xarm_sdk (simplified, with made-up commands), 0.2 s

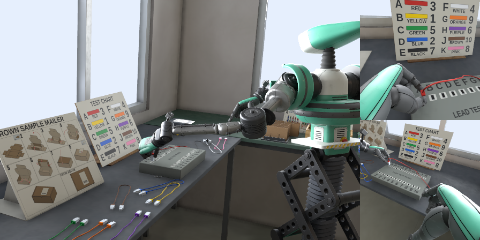R 300 237 198, -36 35 -87, 69 73 1, 72, tips 15 -12 123, 15 106 124, 6 44 75, -10 40 66, -21 39 60. L 293 705 81, 44 -47 -77, -70 -71 3, 1, tips 13 -35 125, 16 -59 125, 6 -44 65, -10 -42 58, -22 -41 52. Base. Camera -1364 1530 635, 85 -49 -21, -49 -87 6
right.set_servo_cartesian([299.5, 237.4, 197.7, 179.2, -30.0, 136.9])
right.set_gripper_position(637)
right.move_thumb(15.1, -12.3, 123.0)
right.move_index(15.5, 105.5, 123.8)
right.move_middle(5.9, 43.9, 74.6)
right.move_ring(-10.2, 40.0, 66.4)
right.move_little(-21.0, 39.3, 60.0)
left.set_servo_cartesian([292.7, 704.8, 80.9, 177.9, -40.0, -43.5])
left.set_gripper_position(12)
left.move_thumb(12.9, -34.9, 124.7)
left.move_index(16.0, -58.6, 125.2)
left.move_middle(6.1, -44.1, 64.9)
left.move_ring(-9.8, -42.0, 57.5)
left.move_little(-22.0, -41.5, 52.1)
base.move(0.0, 0.0, 0.0)

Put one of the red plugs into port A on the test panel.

right.move_thumb(14.9, -12.0, 123.1)
right.move_index(15.7, 105.6, 124.2)
right.move_middle(5.9, 43.9, 74.5)
right.move_ring(-10.2, 40.3, 66.3)
right.move_little(-21.4, 39.3, 60.2)
left.set_servo_cartesian([292.8, 704.3, 78.8, 177.8, -40.1, -42.9])
left.set_gripper_position(0)
left.move_thumb(14.7, -42.4, 122.5)
left.move_index(16.2, -52.3, 123.3)
left.move_middle(5.9, -44.1, 65.2)
left.move_ring(-9.9, -41.8, 57.6)
left.move_little(-21.7, -41.5, 52.3)
base.move(-0.1, -0.1, 0.0)
